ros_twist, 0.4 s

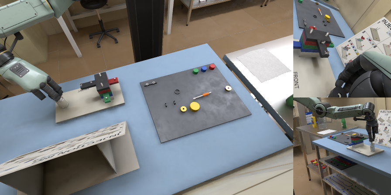R 690 -202 118, 0 0 -100, 31 95 0, 30, tips 20 29 149, 31 79 150, 8 78 149, -13 52 67. Base. Camera 936 246 600, -51 -14 -85, -20 98 -4

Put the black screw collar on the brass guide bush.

twist: {linear: {x: 0.000, y: 0.000, z: -0.055}, angular: {x: 0.00, y: 0.00, z: 0.00}}
gripper: {position: 0.015}
thumb: {thumb_x: 0.001, thumb_y: 0.022, thumb_z: -0.008}
index: {index_x: -0.003, index_y: -0.011, index_z: -0.004}
middle: {middle_x: 0.001, middle_y: -0.011, middle_z: -0.003}
ring: {ring_x: 0.000, ring_y: 0.000, ring_z: 0.000}
cmd_vel: {linear: {x: 0.000, y: 0.000}, angular: {z: 0.000}}
